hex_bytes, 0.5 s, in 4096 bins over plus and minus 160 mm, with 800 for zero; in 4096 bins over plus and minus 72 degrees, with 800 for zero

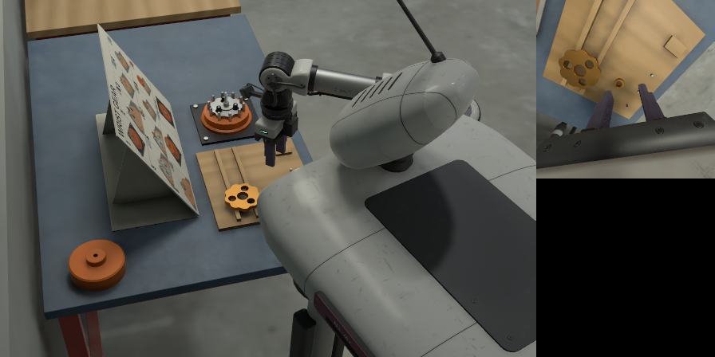R 35 1104 1262, 1 100 1, 47 -1 88, 41. Base. Camera 1208, 1 68 73, 100 -2 0

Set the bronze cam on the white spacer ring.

736761A5B8067FD80EA14800800800
